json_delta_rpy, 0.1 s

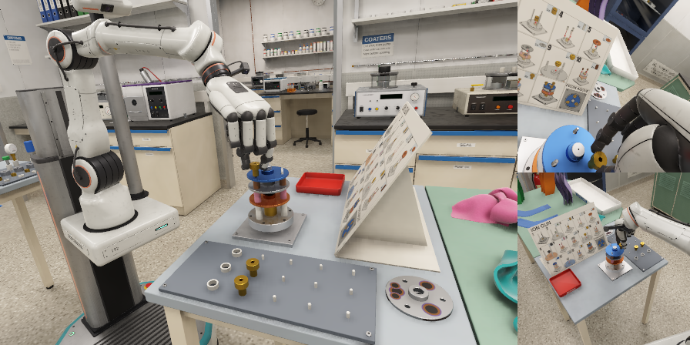R 612 142 176, 0 0 -100, 99 -13 0, 2, tips 10 50 176, 32 83 179, 10 63 99, -14 58 89, -31 58 79. Base. Camera 1050 -327 373, -64 70 -33, 75 65 -7

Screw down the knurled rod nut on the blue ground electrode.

{"arm": {"grip": 0.00, "thumb": {"thumb_x": 1.4, "thumb_y": 0.1, "thumb_z": -0.5}, "index": {"index_x": -1.7, "index_y": 0.1, "index_z": -0.3}}}
